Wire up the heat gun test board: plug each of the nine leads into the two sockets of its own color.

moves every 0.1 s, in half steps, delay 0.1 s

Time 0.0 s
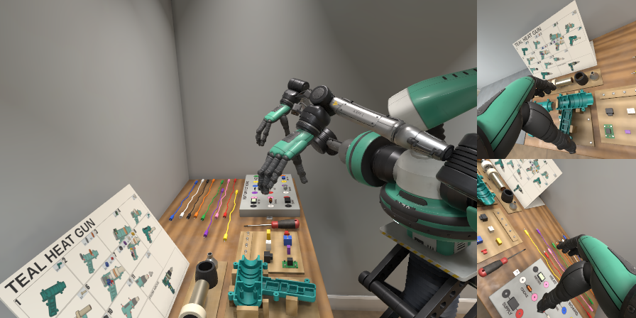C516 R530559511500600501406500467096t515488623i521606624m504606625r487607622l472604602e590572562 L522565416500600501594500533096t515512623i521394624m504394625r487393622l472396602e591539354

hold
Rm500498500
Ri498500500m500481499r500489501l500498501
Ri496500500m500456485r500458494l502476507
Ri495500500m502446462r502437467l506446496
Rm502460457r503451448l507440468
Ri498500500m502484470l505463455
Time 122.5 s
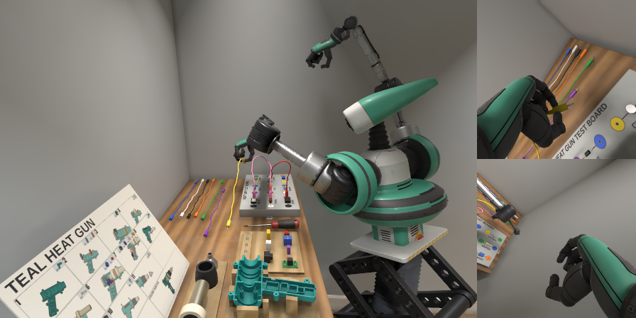C516 R588494587498592538404488524012t517527606i517566608m506543575r490540566l479539559e656521553 L501598576487596474593503464002t518466606i518443608m507456566r490458559l478459553e520549495

L531516514469514514500
L528522513470514516500e539508543
L528530511470514517500e541508540
L526538512470514517500
L523542511472514517500
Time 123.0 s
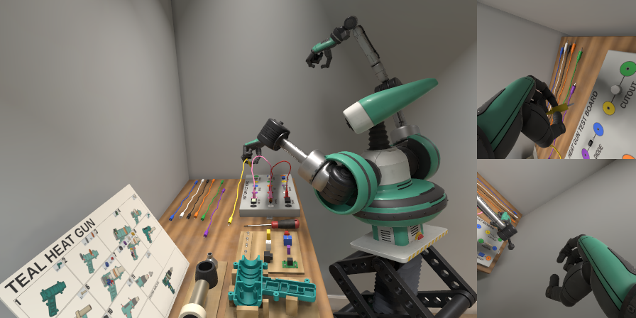C516 R588494587498592538404488524012t517527606i517566608m506543575r490540566l479539559e656521553 L508603578470582452587504452002t518466606i518443608m507456566r490458559l478459553e530552507

L521550509473514519500
L515550507475514518500
L510536503483508513500
hold
hold
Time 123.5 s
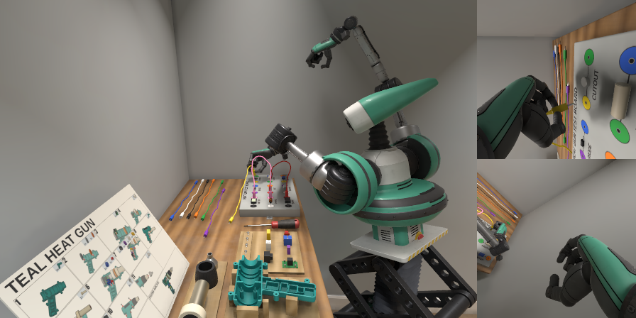C516 R588494587498592538404488524012t517527606i517566608m506543575r490540566l479539559e656521553 L511613580455566440582504443002t518466606i518443608m507456566r490458559l478459553e536558513

L500498500
hold
hold
L502514499494502500500
L502528499487502500500
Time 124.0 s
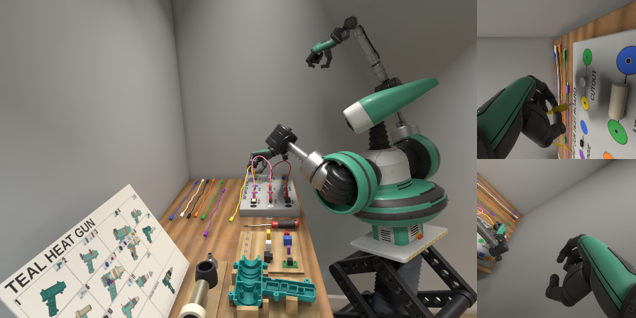C516 R588494587498592538404488524012t517527606i517566608m506543575r490540566l479539559e656521553 L511613580455566441582504443002t518466606i518443608m507456566r490458559l478459553e536558513

L503530501
L501520502
L500510500
L501506497
L503502501502500499500
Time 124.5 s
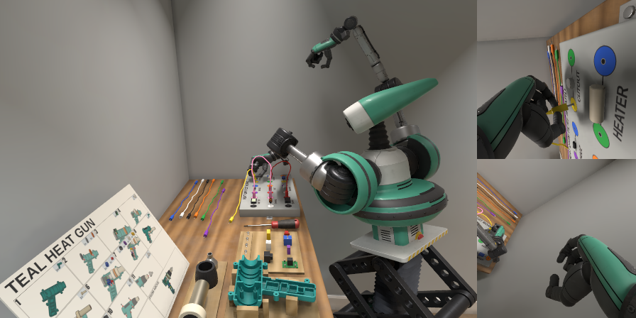C516 R588494587498592538404488524012t517527606i517566608m506543575r490540566l479539559e656521553 L511618580454563437581501442002t518466606i518443608m507456566r490458559l478459553e537562516

L505502507505500496500
L505500509507500495500
L505502509505500496500
L504502505504500499500t501497499
L503502501502500499500t501497498i501504498m500500499r500500499
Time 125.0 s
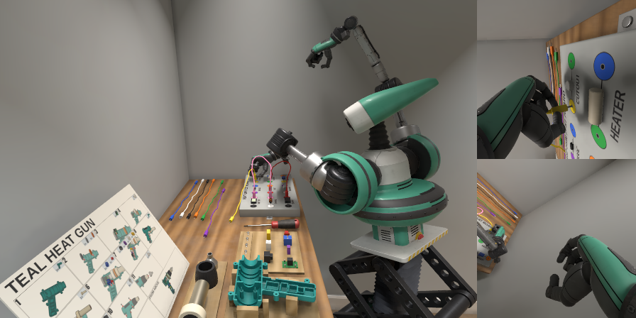C516 R588494587498592538404488524012t517527606i517566608m506543575r490540566l479539559e656521553 L512619582456566440581501442002t517466606i518443608m507456566r490458559l478459553e537562516

Lt501496498i501505498m500500498r500499498l500500499
Lt501495498
Li501506497m500499498r500499498l500499498
Lt501494497i501507497
Lt502491495i502509495
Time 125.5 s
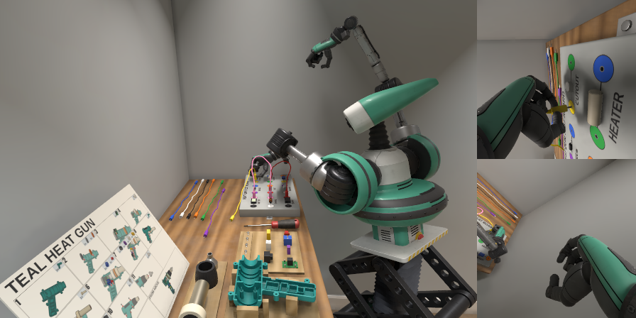C516 R588494587498592538404488524012t517527606i517566608m506543575r490540566l479539559e656521554 L513619582456567440581502442002t517466606i519443608m507455564r490457557l478458551e537562515

Lt503483490i504516489m500501501r500500501l501501501
L503502501t504475482i506524481
L504508500t504474482i506524480r499500500
L504514500t504475484i506524482m500499499r500499499l500499499
L504522500t504473481i506526479
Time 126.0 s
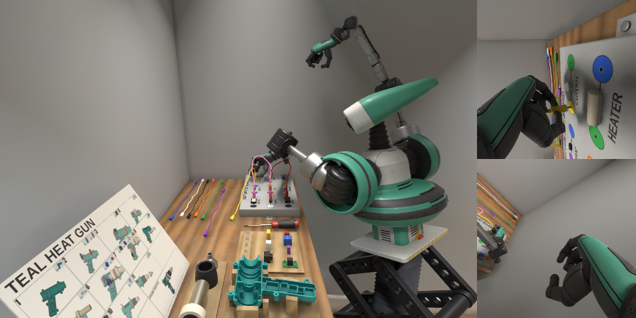C516 R588494587498592538404488524012t517527606i517566608m506543575r490540566l479539559e656521553 L513620582456567440582502442000t518465606i518443608m507456564r490457557l478459552e537563516

L503524501
L504526499i507527478r500500499
L502524499
L502522499e494514500
Le492518503
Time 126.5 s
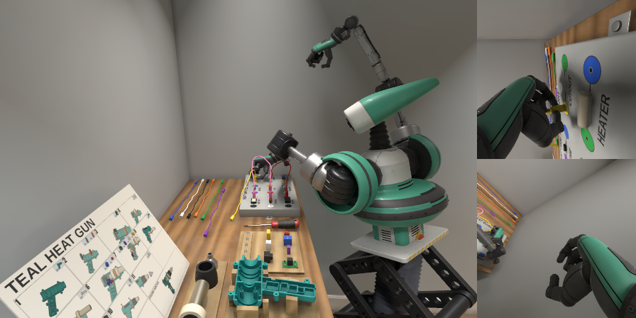C516 R588494586498592539404488524012t517527606i517566608m506543575r490540566l479539559e657521554 L513622582455567441582503442000t516463605i518442608m507455563r490457556l478458551e537564516

hold
hold
L503522501
hold
L501524502
L500524500
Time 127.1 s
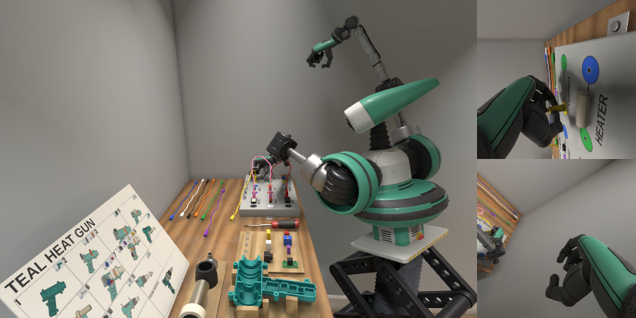C516 R588494586498592539404488524012t517527606i517566608m506543575r490540566l479539559e656521553 L513622581456567441582503443000t515463604i518441609m507455563r490457556l478458551e536565516

hold
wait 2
L498516501t507476483i507528478
L497508499t506482490i505521485m500501502r500501502l500501501
L497504499t504496498i502506495m500502507r500501504l501501503
L497500499t503508502i500494499m500500508r500503507l501503506
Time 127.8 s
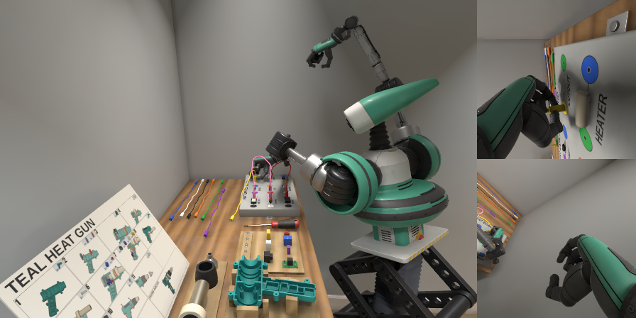C516 R588494587498592538404488524012t517527606i517566608m506543575r490540566l479539559e656521553 L513622581456567441581502442000t515463605i518442608m507456566r490458558l478459552e536565516

L501494502t502510502i499492499m500500506r500502508l501502507
L504482505t501510502i498491500r500501507
L508458510t500504501i499496500m499501504r500500504l500500502
L509434514r500500502l500500501e522472502
L509410512t500499500i500501500m500500502
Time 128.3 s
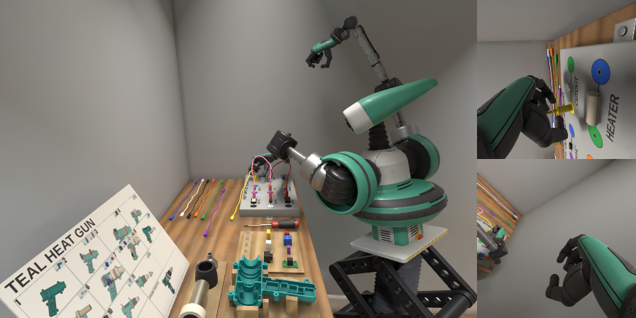C516 R588494587498592538404488524012t517527606i517566608m506543575r490540566l479539559e656521553 L514615583456567440582502442014t517473607i517433607m506457574r490460567l479461559e538562516

L507402506r500500499
L503432503r500500499
hold
L500498500
hold
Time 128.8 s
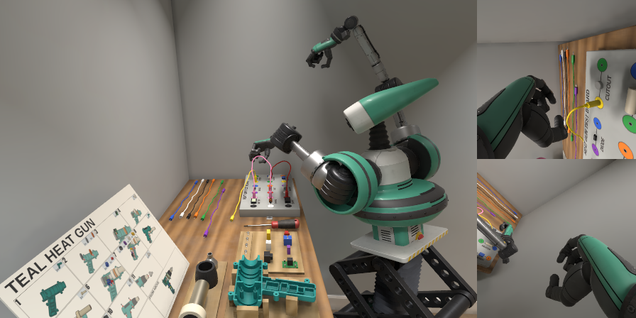C516 R588494587498592538404488524012t517527606i517566608m506543575r490540566l479539559e656521553 L515601584456567440581502442013t517473607i517434607m506456575r490460566l479461559e541557516

L501494497500502500500
L505456492506512498500
L509414484509524495500e468434448
L512392474512530493500e464420430
L516392468512532493500
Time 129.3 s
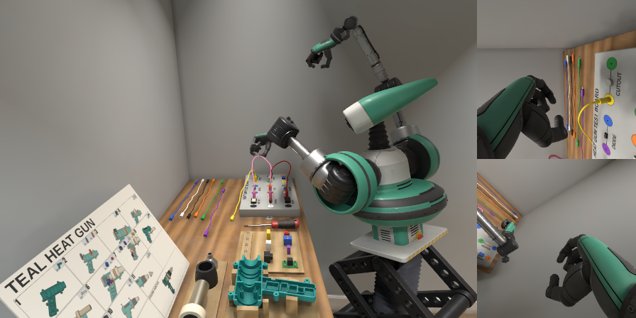C516 R588494587498592538404488524012t517527606i517566608m506543575r490540566l479539559e656521553 L516590583451570448574502433013t517473607i517434607m506456575r490460566l479461559e537550510

L519394465510532492500
L518394463509532490500
L520396461509532490500e472458425
L521396458509532490500e477462425
L525398457509532490500e479470431
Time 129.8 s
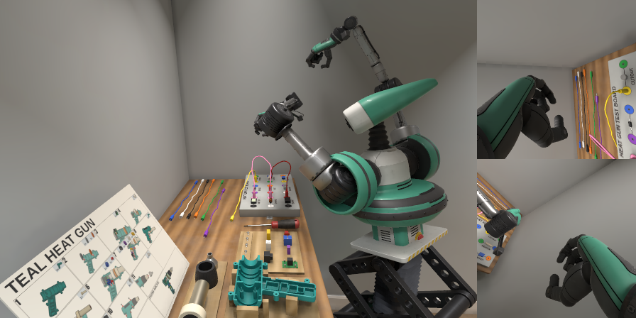C516 R588494587498592538404488524012t517527606i517566608m506543575r490540566l479539559e656521553 L521560574444578473550505414013t517473607i517434607m506456575r490460566l479461559e527534487

L522398456508532488500e481478437
L522400456507532489500
L521400458507532489500
L521398460507532489500
L521396458506532487500e500488466
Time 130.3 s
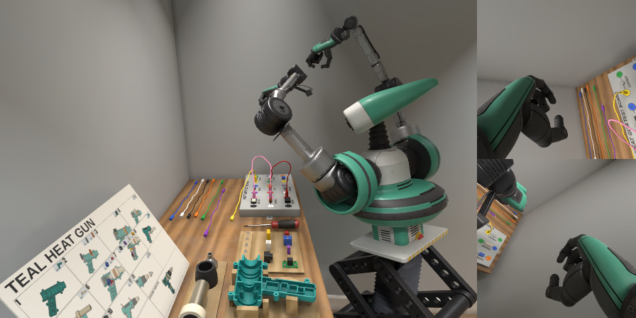C516 R588494587498592538404488524012t517527606i517566608m506543575r490540566l479539559e656521553 L527534564447585494524508403013t517473607i517434607m506456575r490460566l479461559e523530473

L521398458504532488500e507484474
L520396461504532488500e513484484
L517396466503534486500e521482499
L515396471503534486500e531478510
L513394476502532489500e550470520
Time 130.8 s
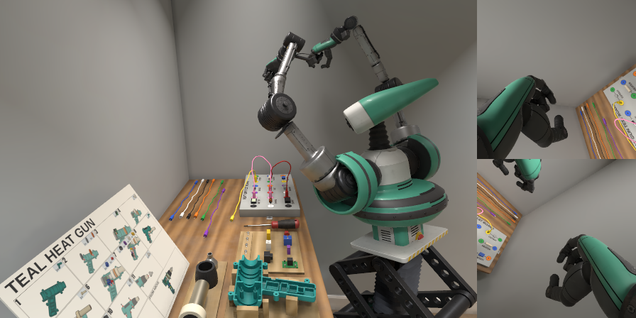C516 R588494587498592538404488524012t517527606i517566608m506543575r490540566l479539559e656521553 L532508555459590512496511401013t517473607i517434607m506456575r490460566l479461559e528525470

L510398481500528489500
L508434488502518493500
L503474497501508497500
hold
hold
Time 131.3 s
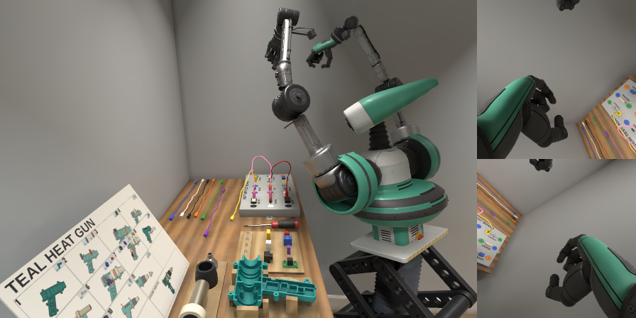C516 R588494587498592538404488524012t517527606i517566608m506543575r490540566l479539559e656521553 L534494552465592518482512402013t517473607i517434607m506456575r490460566l479461559e538521475

hold
hold
B499501503
B496507515
B492514534
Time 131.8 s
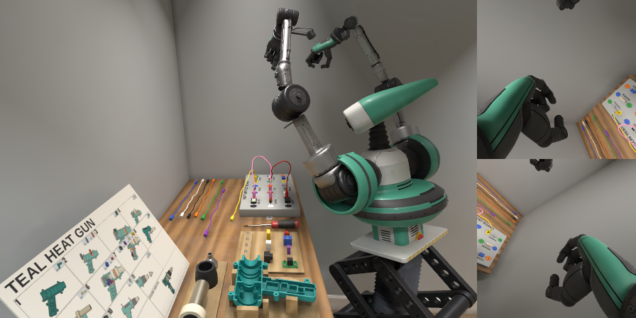C516 R586494587498592538403488523012t517527606i517566608m506543575r490540566l479539559e655521553 L533494551465592517484512402013t517473607i517434607m506456575r490460566l479461559e537521473

B487521551
B484526562
B482529567
B483527565
B485523557
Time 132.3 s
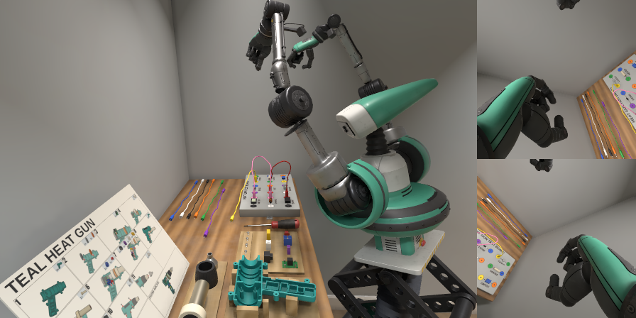C516 R558494563491592537401489504012t517527606i517566608m506543575r490540566l479539559e636521546 L513494518462592510503512401013t517473607i517434607m506456575r490460566l479461559e533521447

B489517543
L507500509 B494510525
hold
hold
hold
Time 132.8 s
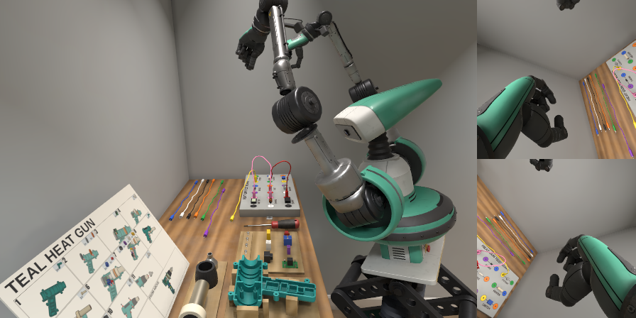C516 R546494549487592536401488493012t517527606i517566608m506543575r490540566l479539559e622521538 L506494500462592506513512402013t517473607i517434607m506456575r490460566l479461559e533521427

hold
hold
hold
hold
hold
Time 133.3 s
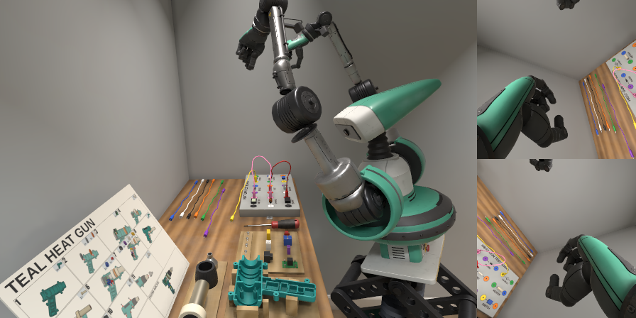C516 R546494549487592536401488493012t517527606i517566608m506543575r490540566l479539559e622521538 L506494500461592506513512402013t517473607i517434607m506456575r490460566l479461559e533521427

hold
hold
E498500
E482500
E452500
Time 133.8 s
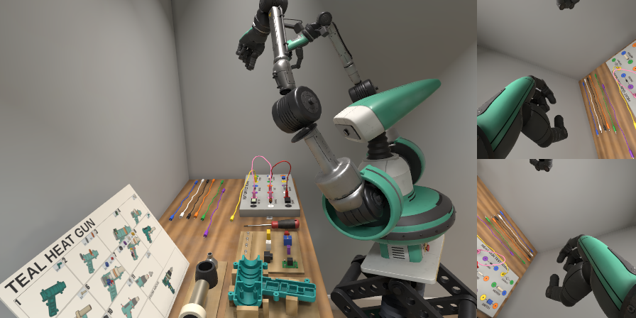C516 R547494549487592536401488493012t517527606i517566608m506543575r490540566l479539559e622521538 L506494500461592506513512402013t517473607i517434607m506456575r490460566l479461559e533521427

E417500
E389500
E378500
E385500
E412500
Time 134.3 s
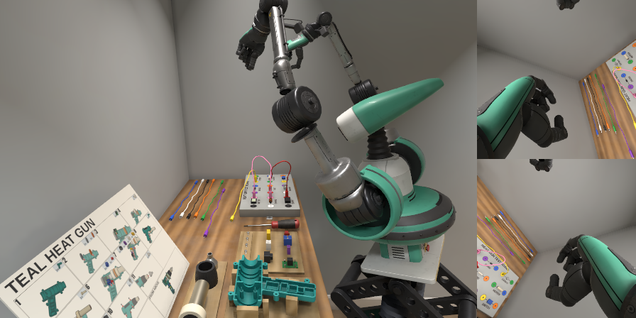C516 R547494549487592536401488493012t517527606i517566608m506543575r490540566l479539559e622521538 L506494500461592506513512402013t517473607i517434607m506456575r490460566l479461559e533521427

hold
hold
hold
hold
hold
